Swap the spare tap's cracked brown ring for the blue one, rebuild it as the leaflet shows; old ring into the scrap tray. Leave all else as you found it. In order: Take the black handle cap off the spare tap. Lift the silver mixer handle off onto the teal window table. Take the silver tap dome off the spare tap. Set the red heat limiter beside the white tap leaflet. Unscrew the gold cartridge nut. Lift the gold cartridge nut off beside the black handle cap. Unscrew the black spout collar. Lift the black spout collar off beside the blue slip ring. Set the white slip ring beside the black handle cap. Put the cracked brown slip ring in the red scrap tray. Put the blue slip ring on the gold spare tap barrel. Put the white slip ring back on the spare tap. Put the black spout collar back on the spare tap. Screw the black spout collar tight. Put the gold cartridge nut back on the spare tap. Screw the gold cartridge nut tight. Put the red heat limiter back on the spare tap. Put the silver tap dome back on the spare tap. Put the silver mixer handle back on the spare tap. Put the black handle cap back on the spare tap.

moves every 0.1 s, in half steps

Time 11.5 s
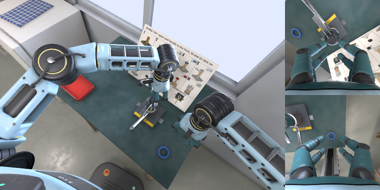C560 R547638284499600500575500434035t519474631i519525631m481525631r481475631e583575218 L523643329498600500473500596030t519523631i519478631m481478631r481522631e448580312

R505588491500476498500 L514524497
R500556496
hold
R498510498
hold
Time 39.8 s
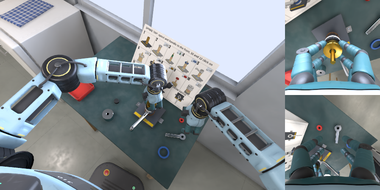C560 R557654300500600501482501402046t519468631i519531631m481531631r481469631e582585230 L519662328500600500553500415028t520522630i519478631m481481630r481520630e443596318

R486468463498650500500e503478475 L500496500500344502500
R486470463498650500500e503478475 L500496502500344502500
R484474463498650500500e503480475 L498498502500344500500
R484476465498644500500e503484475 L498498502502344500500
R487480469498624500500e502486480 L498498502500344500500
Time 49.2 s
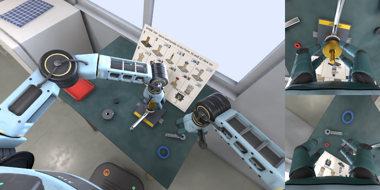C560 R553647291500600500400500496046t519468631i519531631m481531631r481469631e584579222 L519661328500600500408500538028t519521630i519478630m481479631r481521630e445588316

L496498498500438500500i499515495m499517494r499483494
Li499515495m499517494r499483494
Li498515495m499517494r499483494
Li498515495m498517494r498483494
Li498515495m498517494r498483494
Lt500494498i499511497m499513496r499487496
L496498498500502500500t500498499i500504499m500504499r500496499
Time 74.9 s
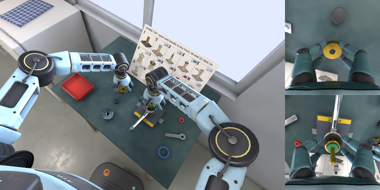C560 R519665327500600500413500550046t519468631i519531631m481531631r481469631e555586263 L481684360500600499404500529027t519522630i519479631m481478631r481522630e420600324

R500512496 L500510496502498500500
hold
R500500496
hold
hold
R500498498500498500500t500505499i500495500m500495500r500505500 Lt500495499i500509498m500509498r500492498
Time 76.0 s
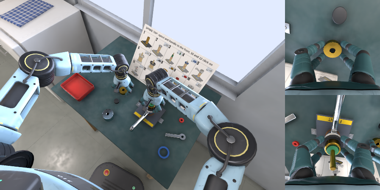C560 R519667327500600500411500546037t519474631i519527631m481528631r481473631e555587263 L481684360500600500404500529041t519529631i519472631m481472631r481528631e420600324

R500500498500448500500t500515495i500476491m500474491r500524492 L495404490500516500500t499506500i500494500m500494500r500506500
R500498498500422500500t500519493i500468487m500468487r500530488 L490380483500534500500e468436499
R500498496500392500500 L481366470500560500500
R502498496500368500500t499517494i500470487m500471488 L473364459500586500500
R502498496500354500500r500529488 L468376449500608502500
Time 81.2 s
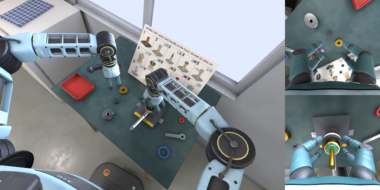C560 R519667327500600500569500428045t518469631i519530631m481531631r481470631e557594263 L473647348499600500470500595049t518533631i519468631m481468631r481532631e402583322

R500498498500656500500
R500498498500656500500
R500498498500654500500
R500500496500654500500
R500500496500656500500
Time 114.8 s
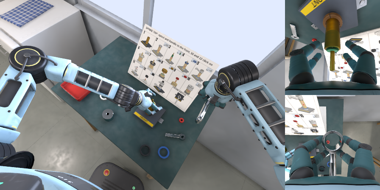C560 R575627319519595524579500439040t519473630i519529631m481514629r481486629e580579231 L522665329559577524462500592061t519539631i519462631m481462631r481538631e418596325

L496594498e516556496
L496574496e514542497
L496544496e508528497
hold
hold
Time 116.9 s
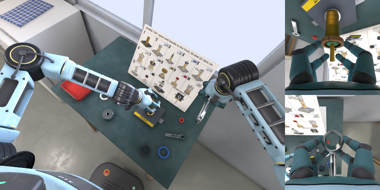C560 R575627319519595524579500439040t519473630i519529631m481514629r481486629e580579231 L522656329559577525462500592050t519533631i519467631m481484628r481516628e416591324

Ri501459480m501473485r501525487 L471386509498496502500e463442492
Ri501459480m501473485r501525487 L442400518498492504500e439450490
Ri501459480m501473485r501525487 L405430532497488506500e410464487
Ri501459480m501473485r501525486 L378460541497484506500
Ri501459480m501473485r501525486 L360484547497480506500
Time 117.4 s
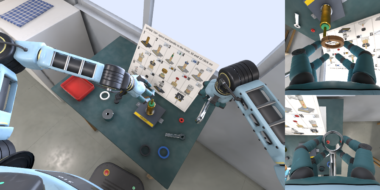C560 R575627319519595524579500439040t519473630i519529631m481514629r481486629e580579231 L510639333556578527457500590050t519533631i519467631m481484628r481515628e404582322

Ri501459480m501473485r501525486 L354494550497478508500
Ri501459480m501473485r501525486 L353500552495478509500e382514464
Ri501459480m501474485r501525486 L353500552495478509500e385516456
Ri501459480m501474485r501525486 L353502552495478509500e390522449
Rt499527490i501459480m501474486r502525487 L353500552495478509500e395526443
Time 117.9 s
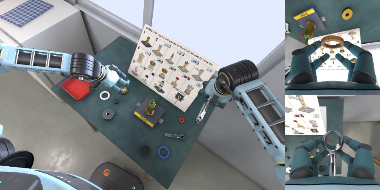C560 R575627319519595524579500439040t519473630i519529631m481514629r481487629e580579231 L482638343549581532445500583050t519533631i519467631m481484628r481515628e380584315

Ri501459480m502474486r502525487 L353502552495478509500e405532440
Ri501459480m502473486r502525487 L352500550495478509500e411534435
Ri501459480m502473485r502524487 L352502550495478509500
Ri501459480m502473485r502524487 L352502550495478509500
Ri501459480m502473485r502524487 L353506552493478509500
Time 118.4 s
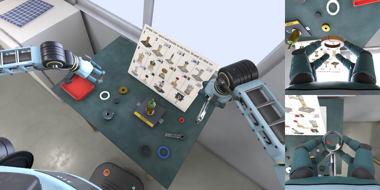C560 R575627319519595524579500439040t518473630i519529631m481515629r481487629e580579231 L454638353540584536434500575050t519533631i519467631m481484628r481515628e362591302

Ri501459480m502473485r502524487 L353512552493478509500
Ri501459480m501473485r502524487 L357528552493478507500
Ri501459480m501473485r501524487 L362548549495480507500
Ri501459480m501473485r501524487 L380578541495482507500
Ri501459480m501473485r501524487 L399604533497484506500
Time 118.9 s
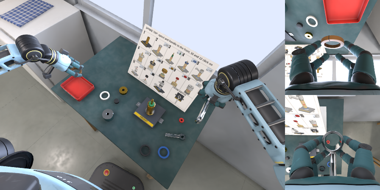C560 R575627319519595524579500439040t518473630i519529631m481515629r481487629e580579231 L428644363533587536424501565050t519533631i519467631m481484628r481515628e353598291

Ri501459480m501473485r501524487 L428624522
Ri501459480m501473485r501524487 L451632513498492504500
Ri501459480m501473485r501524487 L472622505
Ri501459480m501473485r501524487 L486600500
Ri501459480m501473485r501524487 L494564497
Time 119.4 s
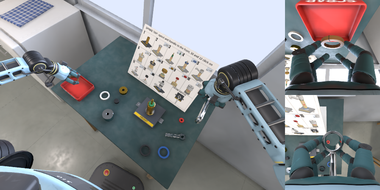C560 R575627319519595524579500439040t518473630i519529631m481515629r481487629e580579231 L418667367529589536421501561050t519533631i519467631m481484628r481515628e353600290

Ri501459480m501473485r501524487
Ri501459480m501473485r501524487
Ri501459480m501473485r501524487
Ri501459480m501473485r501524487
Ri501459480m501473485r501524487
Ri501459480m501473485r501524487
Ri501459479m501473485r501524487
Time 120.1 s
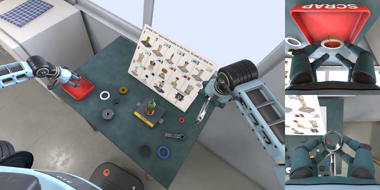C560 R575627319519595524579500439040t518473630i519529630m481515629r481487629e580579231 L417672366528589537421500561050t519533631i519467631m481484628r481515628e353600291

Ri501459479m501473485r501524487 L502498498
Ri501459480m501473485r501524487 L504498500
Ri501459480m501473485r501524487
Ri501459480m501473485r501524487
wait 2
L500526496
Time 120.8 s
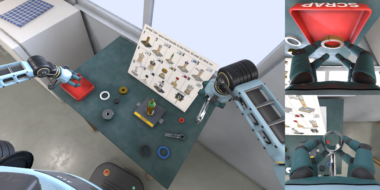C560 R575627319519595524579500439040t518473630i519529631m481515629r481487629e580579231 L418672367528589537421500561050t519533631i519467631m481484628r481515628e354600291

L500552496
L500564496
L500556496
L500536496
hold
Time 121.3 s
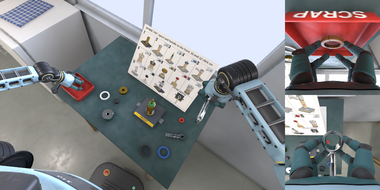C560 R575627319519595524579500439040t518473630i519529631m481515629r481487629e580579231 L418682366529589536421500561050t519533631i519467631m481484628r481515628e356601294

R500498496
hold
hold
Lt500492499i500512498
L500494498500498500500t500497500i500504500
L502468496t500501500i500499500m500499500r500501500
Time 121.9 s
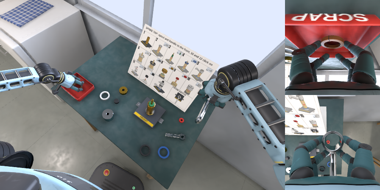C560 R575627319519595524579500439040t518473630i519529631m481515629r481487629e580579231 L418682366528589537421500561051t519533631i519466631m481484628r481515628e356601294

L507438493502502500500t500503500i500497500m500497500r500503500
L528412477502508498500t500505500i500495500m500494501r500506501
L552402458504514498500t500509500i500492500m500482502r500519502
L580422435504520498500t500505500i500495500m500482502r500519502
L600448421504524498500t500500501i500500499m500485502r500515502
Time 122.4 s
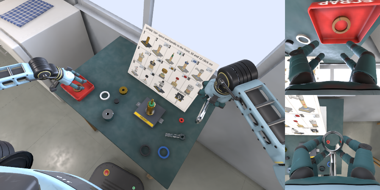C560 R574627319519595524579500439040t518473630i519529631m481515629r481487629e580579231 L426667360532588536425500566066t519541631i519459631m481468630r481532630e353600290

L615474409504526496500t500497500i500502500r500508501
L621490405504528496500t500498500m500495500
L624496402503530494500r500502500
L624498402503530494500m500498500e540492558
L624498400503530494500r500501500e551490567
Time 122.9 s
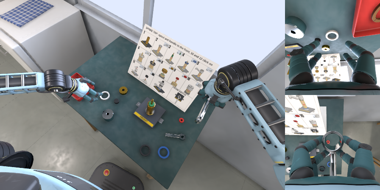C560 R575627319519595524579500439040t518473630i519529631m481515629r481487629e580579231 L449665343540586532438499579062t519539631i519461631m481462631r481538631e357599297

L622498400503530494500r500501500e560488572
L622498400503530494500e575492576
R500498498500500502500 L622498402501530494500e587492577
L622498402501530494500e601494578
L622498402501530494500e609500575
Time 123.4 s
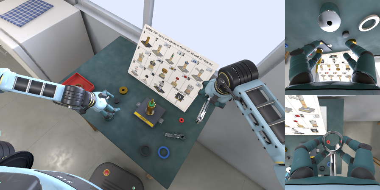C560 R575627319519595524579500439040t518473630i519529631m481515629r481487629e580579231 L474665324549584525455499589062t519539631i519461631m481461631r481538631e372597311

L622498402501530492500e618504568
L622498402501530492500e625506561
L622498402501528492500e632510550
Re500506504 L622498402501528492500e637514540
L622498402501530492500e638516528
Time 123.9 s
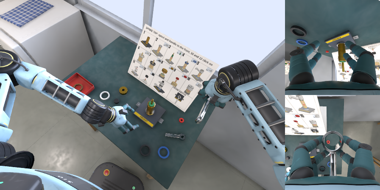C560 R575627319518595524579500439040t518473630i519529631m481515629r481487629e580579231 L498665306556581516472500596062t519539631i519461631m481461631r481538631e396598323

L622496402501530492500e638518515
L622498402501530492500e639522503
Ri501459479m501474486r501523488 L622496402501530492500e636518493
L623498404501530492500e635520482
L621502407499528492500e626520474
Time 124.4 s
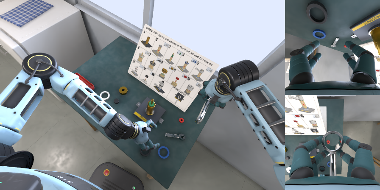C560 R575627319518595524579500439040t518473630i519529630m481515629r481487629e581579231 L522665288561579505492500600062t519539631i519461631m481461631r481538631e423601324

L611526414499526492500e617532465
L595550426499522494500e600544461
L565568447499516494500e569550466
L535572470
L513554487
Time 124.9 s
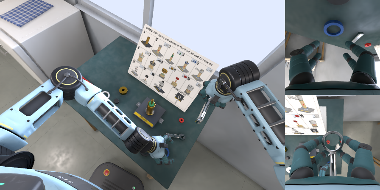C560 R575627319518595524579500439040t518473630i519529630m481515629r481487629e581580231 L538675275564577497504500600062t519539631i519461631m481461631r481538631e441609318

L502534498
hold
hold
hold
hold
hold
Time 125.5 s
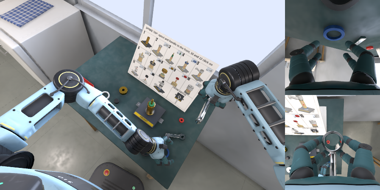C560 R575627319518595524579500439040t518473630i519529630m481515629r481487629e581580231 L538678276564577497504500600062t519539631i519461631m481461631r481538631e442612317

hold
hold
L496500498
L494500499
hold
hold
L496498500
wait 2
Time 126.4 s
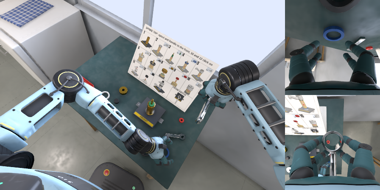C560 R575627319518595524579500439040t518473630i519529630m481515629r481487629e581580231 L537678276564577497504500600062t519539631i519461631m481461631r481538631e441612317

L498512502
L498526504
L498532502
L498530500
L498520500
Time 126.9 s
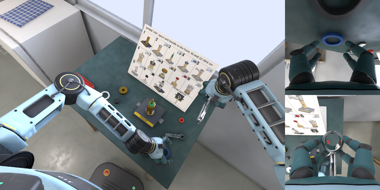C560 R575627319518595524579500439040t518473630i519529630m481515629r481487629e581580231 L538683276564577497505500600062t519539631i519461631m481461631r481538631e441615316

hold
hold
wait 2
Lt500488500i500512500m500512500r500489500
L498500498500498500500t500496500i500505500m500505500r500495500
Lt500493499i500511499m500510499r500490499
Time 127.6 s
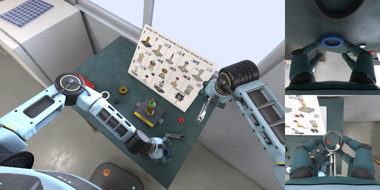C560 R575627319518595524579500439040t518473630i519529630m481515629r481487629e581580231 L538683276564577497504500600052t518533631i519465631m481467631r481533631e441616316

L498502498500500500500t500493499i500511498m500510498r500490498
Lt500492499i500512498m500510498r500490498
Lt500492499i500512498m500507499r500492499
Lt500492499i500513498m500505499
Lm500503500
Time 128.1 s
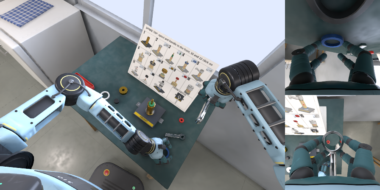C560 R575627319518595524579500439040t518473630i519529630m481515629r481487629e581580231 L538683276564577497504500600049t518532631i519467631m481478629r481521629e441616316

hold
L498498500
L498484500e502482504
L498464500
L498430498
L496402498e498434514
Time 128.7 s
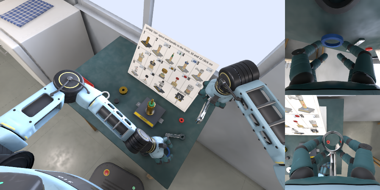C560 R575627319518595524579500439040t518473630i519529630m481515629r481487629e581580231 L538678276564577497504500600049t518532631i519467631m481480629r481520629e441613317

L494378503
L493366511500498500500
L489364525500494500500
L485368544500490500500e463420516
L477382567500484500500
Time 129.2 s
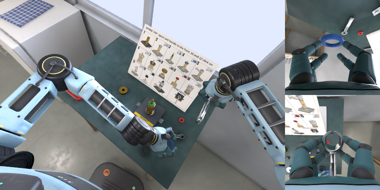C560 R575627319518595524579500439040t518473630i519529630m481515629r481487629e581580231 L536653281564577499501500600049t518532631i519467631m481480629r481520629e438598320

L471398588500480500500
L465424606500474500500
L461446621500470500500
L460468629500468500500e429486514
L458482633500468500500e437488509
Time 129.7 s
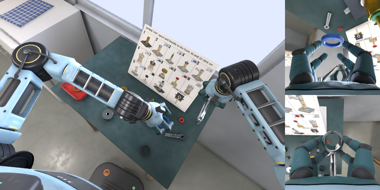C560 R575627319518595524579500439040t518473630i519529630m481515629r481487629e581579231 L530640303563577510483500599049t518532631i519467631m481480629r481520629e425590323

L458492635502468500500
L458502631502468500500
L462526619502470500500
L468552598500474500500
L477576565
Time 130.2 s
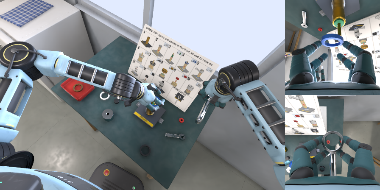C560 R575627319518595524579500439040t518473630i519529630m481515629r481487629e581580231 L523644326560577522465500594049t518532631i519467631m481480629r481520629e415591324

L486584534
L491568511e504532502
L496540502
L498518498
R498498496
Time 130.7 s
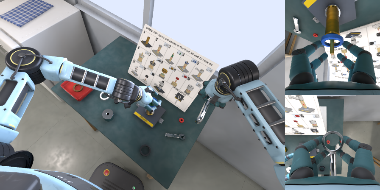C560 R575627319518595524579500439040t518473630i519529630m481515629r481487629e581579231 L522655329559577524462500593049t518532631i519467631m481480629r481520629e414597325

hold
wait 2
L496502498
L494506499
L494512499
L494518499
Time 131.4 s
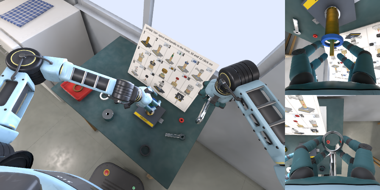C560 R575627319518595524579500439040t518473630i519529630m481515629r481487629e581579230 L521656329559577524462500593049t518532631i519467631m481480629r481520629e414598325

L496530498
L498544498
Rt501527490i500459478m500474487r500522489 L498562498
L498576498e512538497
L496582498e514538497
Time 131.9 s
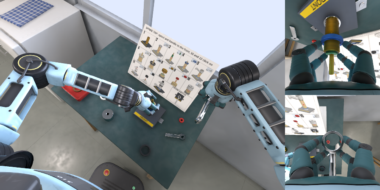C560 R575627319518595524579500439040t519473630i519529630m481514629r481486629e581579231 L521667329559577524462500593049t518531631i519467631m481480629r481520629e415603324

L496580498
Rm500475487r500524488 L496566498
L496548498
L498528498
hold
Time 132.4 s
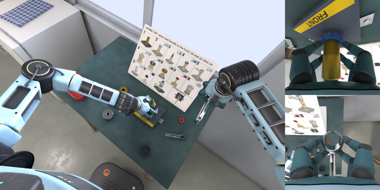C560 R575627319518595524579500439040t519473630i519529630m481514629r481486629e581580231 L521677329559577524462500593049t518531631i519467631m481480629r481520629e417609324

hold
hold
hold
L498500498500498500500t500494500i499510499
L498494498t500498500i500503500
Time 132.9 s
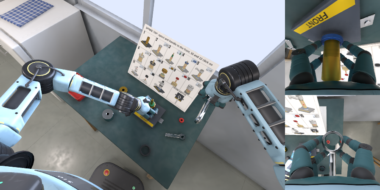C560 R575627319518595524579500439040t519473630i519529630m481514629r481486629e581580231 L521678329559577524462500592049t518532631i519466631m481480629r481520629e417609324

L498468498t500501500i500499500m500499500r500501500
R494498499 L498434498t500503500i500497500m500497500r500504500e492464505
R480502500 L498396498t500505499i500495499m500494500r500506500e489442507
R460506500 L498368500t500509500i500492500m500485501r500515501e489424507
R434512503e486494524 L498352498t500504500i500496500m500486501r500514501e486420503
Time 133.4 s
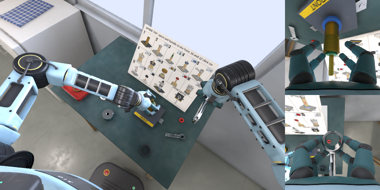C560 R572628319518595524579500439040t519473630i519529630m481514629r481486629e580579231 L521662329559577525461500592063t518539631i519460631m481470630r481530630e415603325

R414514505e481490532 L494346499500502502500i500500501m500489501r500511501e484420502
R400518509 L473360507497508508500i500502500m500494501r500506501e472428497
R394520509 L446384518496516517500e455440495
R390522510 L414422527493524525500e439458492
R390522510 L395454535491530529500m500499500r500501500e433476491
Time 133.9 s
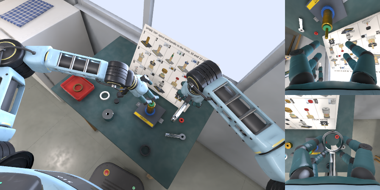C560 R553632321519595524579500439040t519473630i519529630m481514629r481486629e577577238 L513640332554582519468499595062t518539631i519461631m481462631r481538631e408589324

R390522508 L382480541489534533500e430488489
R390522508 L378490543490534537500
R390522508 L376496543492534539500
R390522508 L376498541494534541500
R392524508 L376500541494534541500
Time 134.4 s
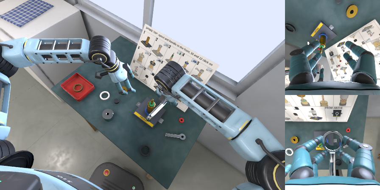C560 R532637323519595524579500439040t519473630i519529630m481514629r481486629e569577248 L489639340535593504490499600062t518539631i519461631m481462631r481538631e396587322

R396528507 L376506541496534541500
R412546505 L376518541498534540500
R434566503 L377536539500534540500
R460582500 L385564538504532538500
R480586498 L399590533504528534500
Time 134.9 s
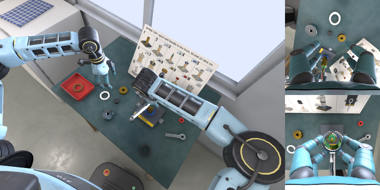C560 R518648325519595524579500439040t519473630i519529630m481514629r481486629e561580258 L466645348512599499513500599062t518539631i519461631m481462631r481539631e389588320

R494566497t499527490i501459478m501476487r501525487 L420614525505522528500e490526499
R498540496 L441630516504516522500
L465638510503510514500
L480638502
L492622499
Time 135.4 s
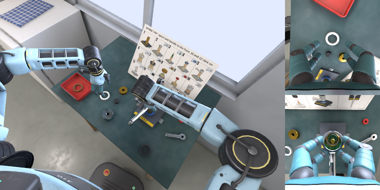C560 R517655325519595524579500439040t519473630i519529630m481514629r481486629e560584259 L456670352500600499522501598061t518539631i519461631m481462631r481538631e388595320

L496598496
L500564496
L500536496
hold
hold
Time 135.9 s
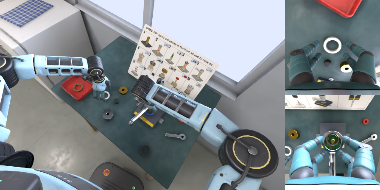C560 R517655325519595524579500439040t519473630i519529630m481514629r481486629e560584259 L456681351500600500522500598061t518539631i519461631m481462631r481538631e390600321

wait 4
R502498496 L504498498
R504498496
L504498496
hold
L502498496
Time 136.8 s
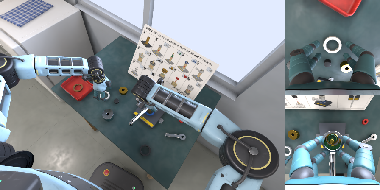C560 R517655325518595524579500439040t519473630i519529630m481514629r481486629e560584259 L456681351500600500522500598061t518539631i519461631m481462631r481538631e390600321

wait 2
R502504498 L500502498t500495500i500505500m500505500r500495500
R502510500 L500508496
R500516500 L500514496t500495500i500505500m500505500r500495500
R500524500 L500518496i500504500m500504500r500496500
R500542498e491516511 L500516498t500494500i500510499m500510499r500490499
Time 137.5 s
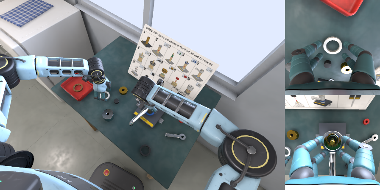C560 R517657325518595524579500439040t519473630i519529630m481514629r481486629e560585259 L456683351500600500522500598051t518533631i519466631m481467631r481533631e391601321

R502564498 L500516498t500498500i500503500m500503500r500497500
R502582498 L500514498t500501500i500499500m500499500r500501500
R502588498 L500512498
R502578496 L500510498m500497500r500503500
R502560496 L502508498
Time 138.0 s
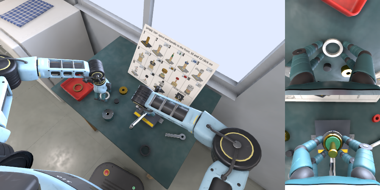C560 R517671325519595524579500439040t518472630i519529630m481514629r481486629e558592262 L456686351500600500522500598048t518533631i519468631m481469631r481532631e391602321

R502536496
hold
hold
Ri501459478m501476487r501525486 Li500499500
R502504498i501459478m501476487r501525486
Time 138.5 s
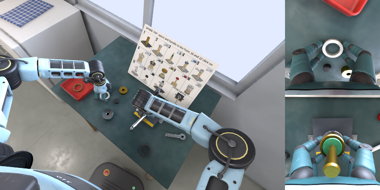C560 R517676325518595524579500439040t519472630i519529630m481514629r481486629e558594262 L456686351500600500522500598049t518533631i519468631m481468631r481532631e392602321

Ri501459478m501476487r501525486
R502498498i501459479m501475487r501524487
Ri501459479m501475487r501524487
Ri501459479m501475487r501524487 Li500498500r500501500
Ri501459479m501475487r501524487 Lt501500500
Ri501459479m501475487r501524487
Ri501459479m501475487r501524487
Ri501459479m501475487r501524487 L500500496i500499501m500499501r500501501
Ri501459479m501475487r501524487 Lt500499501
Rt500526491i501461480m501477488r501523487 Li500500501m500501501r500500501
Rt500513497i501479494m501488495r501512495 Lt500495500i500505500m500505500r500495500
